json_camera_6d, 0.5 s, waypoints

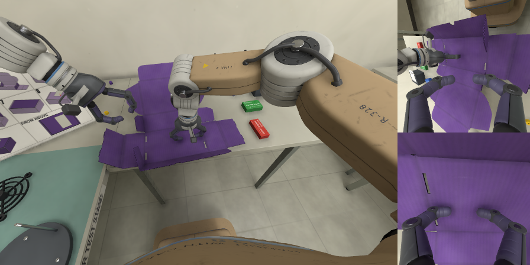R -42 23 591, -5 51 86, -97 17 -15, 44, tips 0 -30 130, 0 30 130. L -210 -49 429, 52 44 73, -82 48 29, 30, tips 0 24 130, 0 -23 131. Base. Head -9 50. Camera 1273, 0 -63 -77
{"right": {"position": [-0.042, 0.023, 0.591], "rotation": [0.225, 0.844, -0.487, -0.973, 0.171, -0.153], "gripper": 0.044, "thumb": [0.000, -0.030, 0.130], "index": [0.000, 0.030, 0.130]}, "left": {"position": [-0.210, -0.049, 0.429], "rotation": [0.223, 0.755, -0.617, -0.824, 0.484, 0.295], "gripper": 0.030, "thumb": [0.000, 0.024, 0.130], "index": [0.000, -0.023, 0.131]}, "base": [0.000, 0.000, 0.000], "head": [-0.150, 0.881]}

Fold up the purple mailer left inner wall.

{"right": {"position": [-0.043, 0.031, 0.598], "rotation": [0.231, 0.843, -0.485, -0.972, 0.177, -0.155], "gripper": 0.054, "thumb": [0.000, -0.030, 0.132], "index": [0.000, 0.041, 0.136]}, "left": {"position": [-0.247, -0.037, 0.433], "rotation": [-0.002, 0.882, -0.471, -0.834, 0.259, 0.488], "gripper": 0.030, "thumb": [0.000, 0.023, 0.131], "index": [0.000, -0.023, 0.131]}, "base": [0.000, 0.001, 0.001], "head": [-0.132, 0.876]}
